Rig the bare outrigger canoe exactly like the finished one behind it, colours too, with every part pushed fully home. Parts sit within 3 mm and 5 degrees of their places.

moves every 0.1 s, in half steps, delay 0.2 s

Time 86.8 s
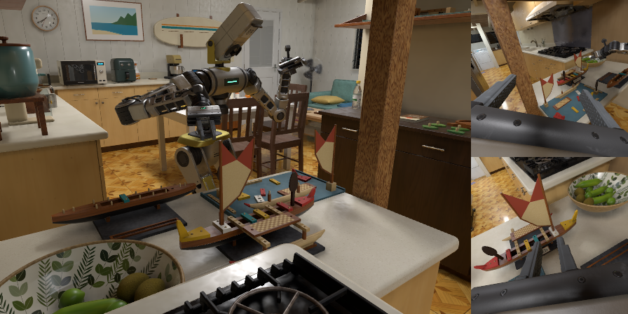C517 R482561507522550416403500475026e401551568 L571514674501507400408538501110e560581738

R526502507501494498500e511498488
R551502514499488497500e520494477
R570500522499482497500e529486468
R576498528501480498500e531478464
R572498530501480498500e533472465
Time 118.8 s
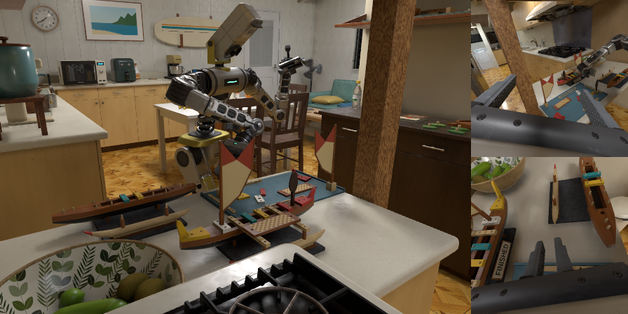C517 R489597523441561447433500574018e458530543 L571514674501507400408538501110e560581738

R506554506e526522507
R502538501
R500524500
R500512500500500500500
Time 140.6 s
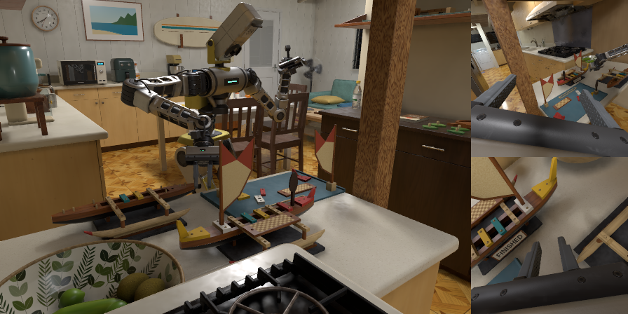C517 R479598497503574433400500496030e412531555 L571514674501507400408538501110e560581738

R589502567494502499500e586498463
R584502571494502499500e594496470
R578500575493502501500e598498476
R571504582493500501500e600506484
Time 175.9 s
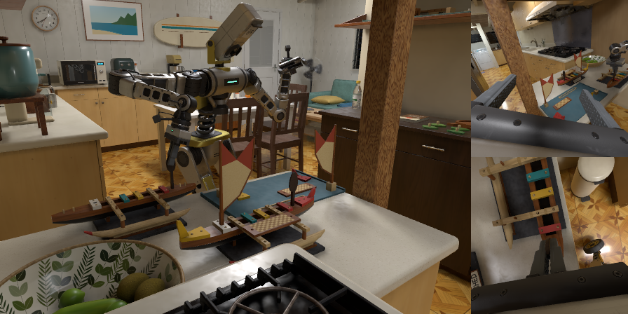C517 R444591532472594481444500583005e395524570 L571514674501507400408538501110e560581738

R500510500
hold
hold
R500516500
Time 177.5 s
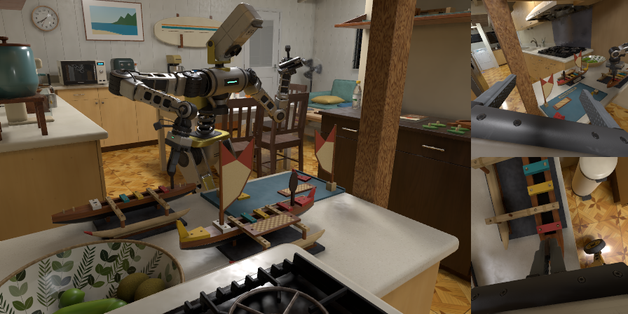C517 R445597532473594481443500582005e396524569 L571514673501507400408538501110e560581738

hold
R498494499499502502540
R498494499499502502540
R502498501499500502540
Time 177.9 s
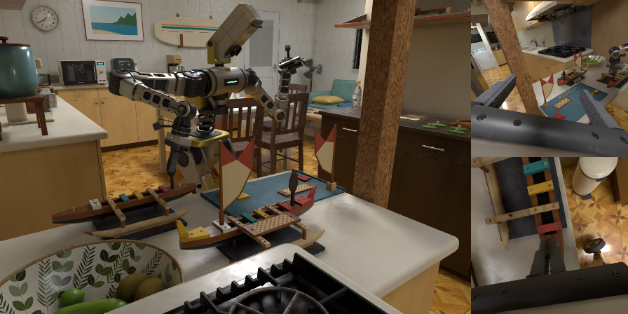C517 R444597532473595482443500582005e396524570 L571514673501507400408538501110e560581738

R502502501499500502521
hold
hold
R500498500
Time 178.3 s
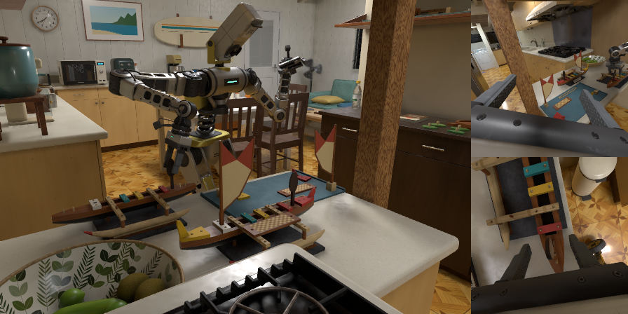C517 R444596532472594481444500583066e396524569 L571514674501507400408538501110e560581738

R502486501
R504472502e494506506
R511464506
R518464508500502500500
R531474510500510500500
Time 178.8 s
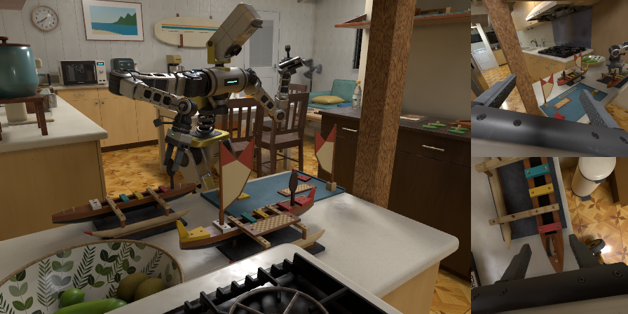C517 R445593532472594481444500583066e396524570 L571514674501507400408538501110e560581738

R542486511499518502500
R551496514499528502500
R555502516499534502500
R555506516500536504500
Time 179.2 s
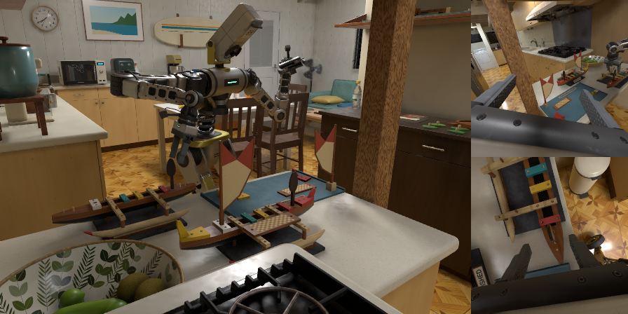C517 R451587534470594483450500587066e399526566 L571514674501507400408538501110e561581739

R552508517500536504500
R550508516499538502500
R546508516499538502500
R544508515501536503500
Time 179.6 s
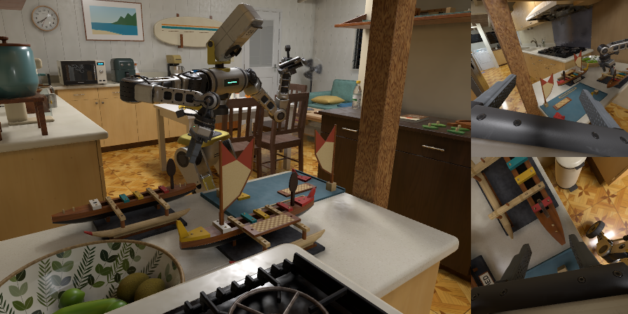C517 R463588538464593491474500597066e412529555 L571514674501507400408538501110e561581739

R545508513500536504500
R542508514498538504500
R542508514499538502500e544504483
R541508513501538503500e540502485
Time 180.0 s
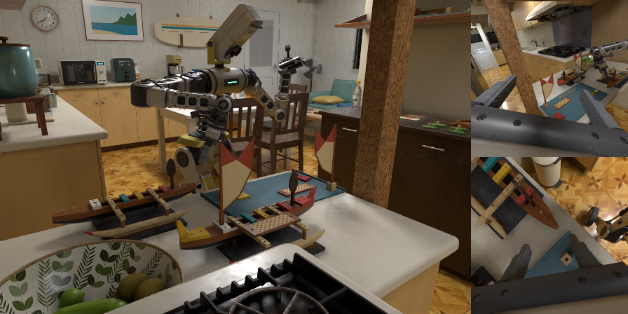C517 R473590541461592501502500600066e423533549 L571514674501507400408538501110e561581739

R541510513501538503500
R541510513501536503500
R541508513501536503500
R540508515502538501500
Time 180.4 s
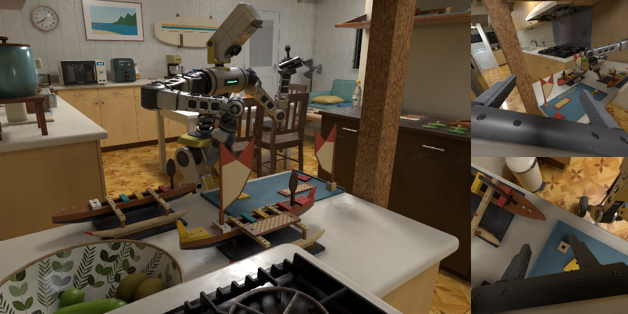C517 R482592544461591512530500595066e432534546 L571514674501507400408538501110e560581738

R538508514502538501500
R539508512501536503500
R541510513501536503500
R541510513502538501500
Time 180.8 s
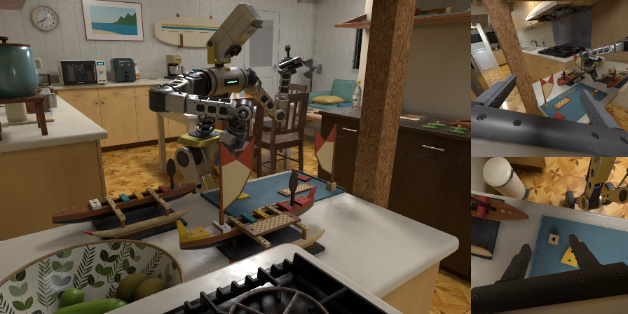C517 R490593547464590524555500583066e439536544 L571514674501507400408538501110e560581738

R539508512504538502500
R539508512504536502500
R539510512502536501500
R542510511502538501500
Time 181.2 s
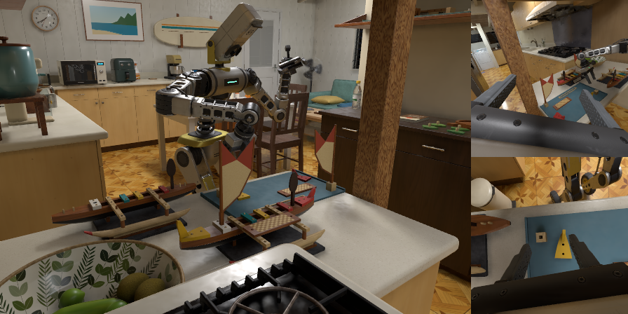C517 R499595550471589535576500564066e445538544 L571514674501507400408538501110e560581738

R540510510502538501500e516504500
R542510511503536499500e514498499
R542508511503536499500e512502500
R540508510504538502500
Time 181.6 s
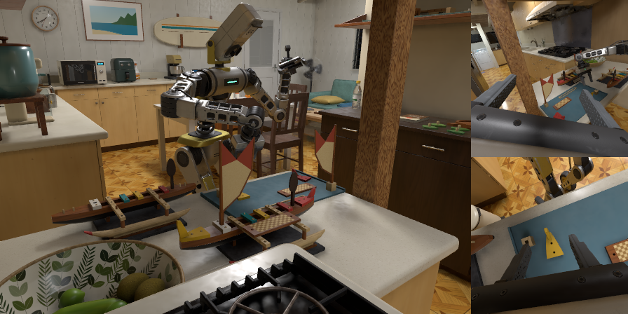C517 R508597552480588543591501541066e449540544 L571514674501507400408538501110e560581738

R542510511504538500500
R542512511503536499500
R543510510503536499500
R544510511503538499500
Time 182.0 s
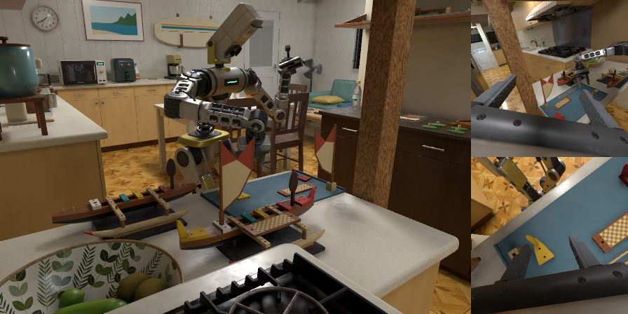C517 R517599555493587549599500514066e451541544 L571514674501507400408538501110e560581738

R544512511503538499500
R545512509503536499500
R545510509503536499500
R547512510503538499500
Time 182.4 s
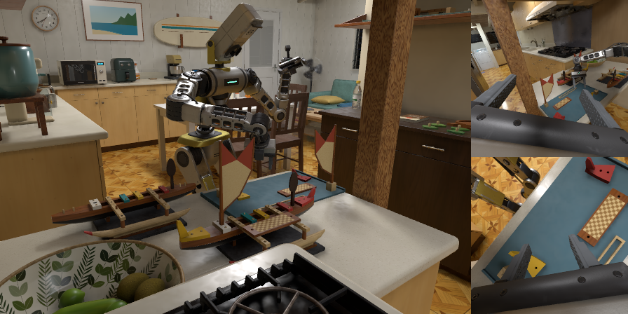C517 R526602557507586551599500486066e453543544 L571514674501507400408538501110e560581738

R547512510504538497500
R550514509502536496500
R550514509501536498500
R553516511503538499500e517504502
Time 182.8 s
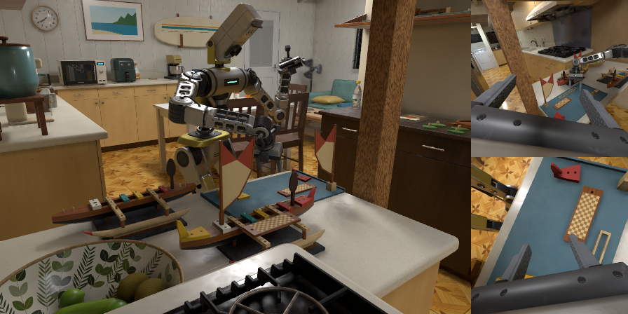C517 R537604559522584549591500459066e455545544 L571514674501507400408538501110e560581738

R555518512504538497500e520502502
R557520508502536496500e523508504
R556522510501534498500
R552524510501532498500
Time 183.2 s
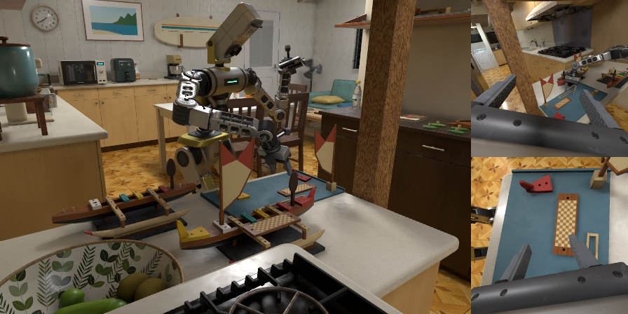C517 R548608561536583543576501435066e459546545 L571514674501507400408538501110e560581738

R545526509501526498500
R533526507501516498500
R522524505
R510516503498502499500
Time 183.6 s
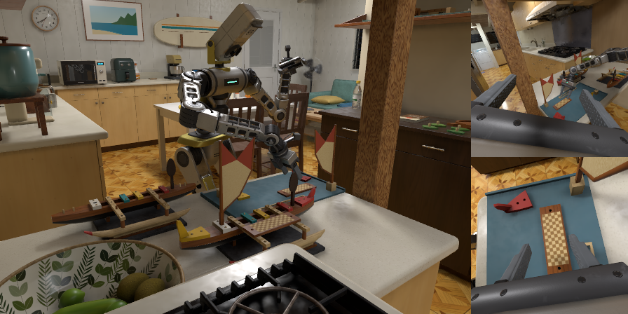C517 R559613563546582534559501420066e465550546 L571514674501507400408538501110e560581738

hold
R500500500
hold
R500502500
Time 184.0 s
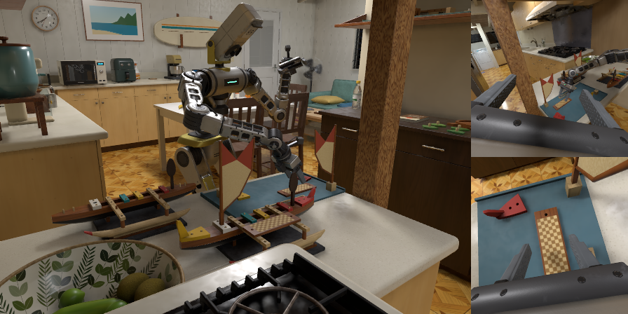C517 R562617564547582532557500418066e467551547 L571514674501507400408538501110e560581738

R502512501
R505526503503500499500
R507534504
R507534504
R507526504
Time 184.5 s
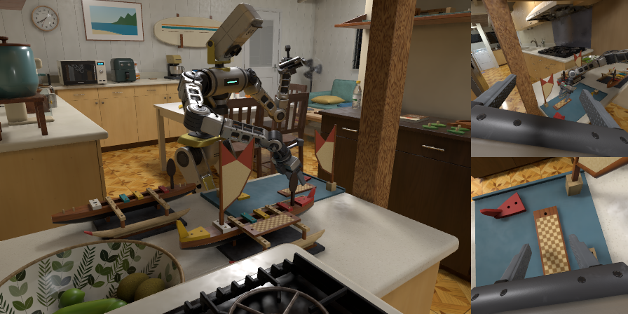C517 R563619564547582533557500418066e468553548 L571514674501507400408538501110e560581738

R504520505
R503514504
R502508501
hold
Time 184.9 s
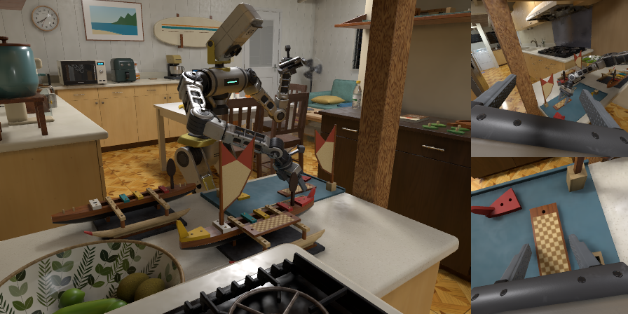C517 R564625565547581533557501418066e470556550 L571514674501507400408538501110e560581738

hold
hold
R500500500500500500460
R500500500500500500460
R500500500500500500460
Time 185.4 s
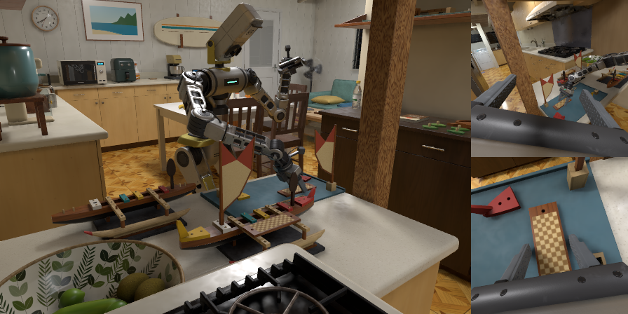C517 R565626565547582533557501418066e471557550 L571514674501507400408538501110e560581738

R500500500500500500490
R500492500500500500490
R500476500500500500490
R496454498500496500500
R492434498500490500500
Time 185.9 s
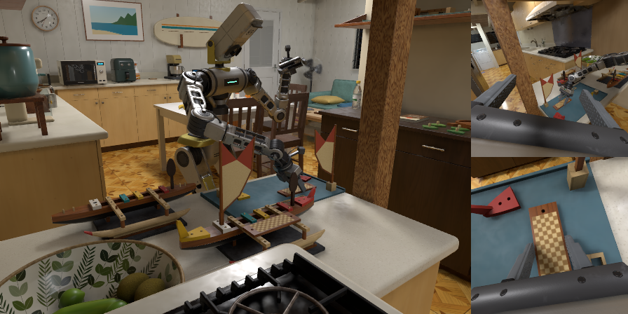C517 R565626565547582533557501418053e471557550 L571514674501507400408538501110e560581738

R481424494500482500500e484462484
R466420488500472500500
R452428480500464500500
R442444477500460500500
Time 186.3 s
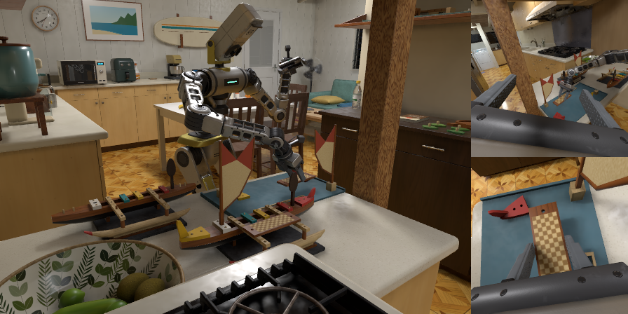C517 R562613565545582536563500422053e468551547 L571514674501506400408538501110e560581738

R438460475502462501500
R437470474502462501500
R435478473500462500500
R436484472500462500500
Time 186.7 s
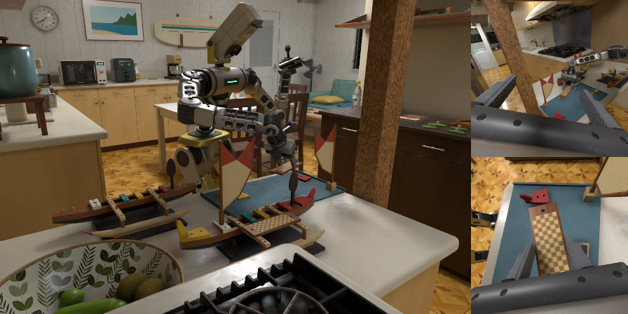C517 R551600560534582547581500442053e462545545 L571514674501507400408538501110e560581738

R437486473500462500500
R438490475499462502500
R439492474499462502500
R442494473500460500500
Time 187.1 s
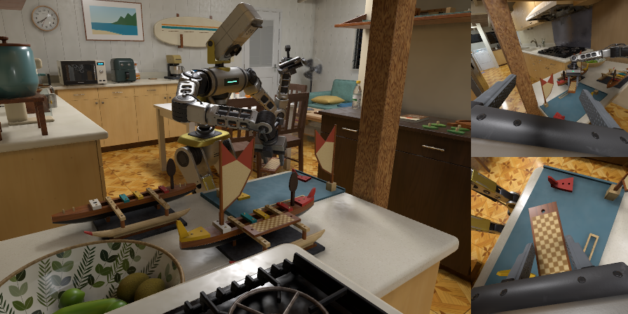C517 R537596554519581555595500467053e457544544 L571514674501507400408538501110e560581738

R443494475500460500500
R443494475500462500500e495486497
R444496474500462500500
R444496474499462502500
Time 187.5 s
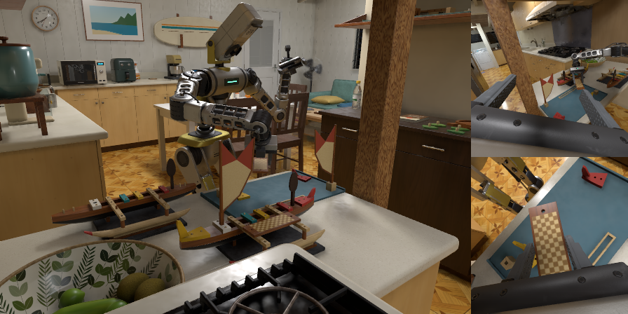C517 R524595549502582558600500496053e456542544 L571514674501507400408538501110e560581738

R444498474499462502500
R444498474500462500500
R445498475502462501500
R446496473500462500500
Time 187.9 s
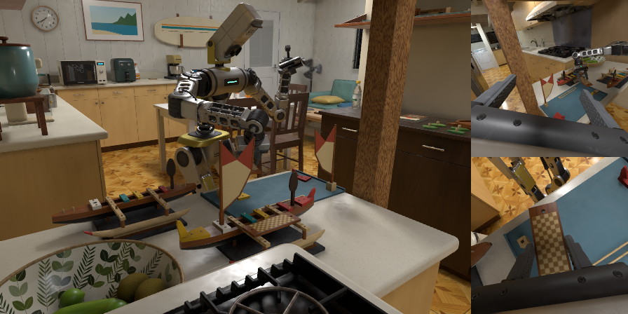C517 R511594543486582556597500524053e455540544 L571514674501507400408538501110e560581738

R446496473500462500500
R446498473500462500500
R446500473499462502500
R446498473499462502500e479482500
